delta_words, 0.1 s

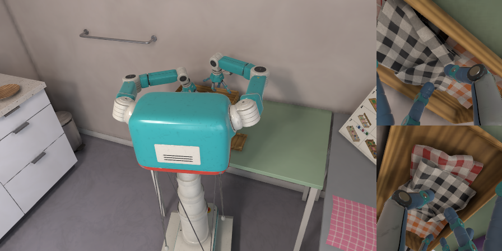R 95 947 1537, -1 98 22, -62 16 -76, 22, tips 0 -18 123, 96 0 109, 0 18 123, -96 0 109. L -54 1001 1538, 25 92 29, -51 38 -77, 23, tips 0 18 123, 96 0 108, 0 -18 123, -95 0 110. Base. Camera 1095, -6 62 78, 100 9 0

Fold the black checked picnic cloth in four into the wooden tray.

R right 3 near 1 ccw 1 close 1i500500500m500500500r500500500 L left 1 up 12 away 1 tipnear 1 cw 1 tipleft 1 close 1t500500500i500500500m500499500r498500499
